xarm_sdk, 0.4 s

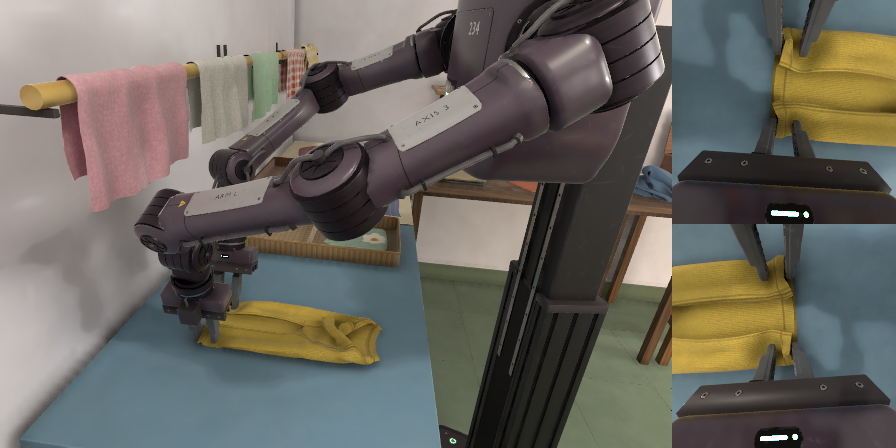R 530 -85 16, 3 23 -97, 98 -18 -1, 23. L 549 22 17, -4 -22 -97, -98 18 0, 22. Base. Camera 362 688 547, -6 -91 -40, -100 4 6
right.set_servo_cartesian([530.0, -85.3, 16.4, -179.6, -13.2, 79.7])
right.set_gripper_position(174)
left.set_servo_cartesian([549.0, 22.1, 16.8, 179.9, -13.1, -100.3])
left.set_gripper_position(173)
base.move(0.0, 0.0, 0.0)

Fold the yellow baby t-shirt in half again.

right.set_servo_cartesian([526.7, -85.4, 13.6, -179.8, -13.3, 79.7])
right.set_gripper_position(114)
left.set_servo_cartesian([546.0, 23.1, 14.7, 180.2, -13.2, -100.4])
left.set_gripper_position(113)
base.move(0.1, 0.0, 0.0)
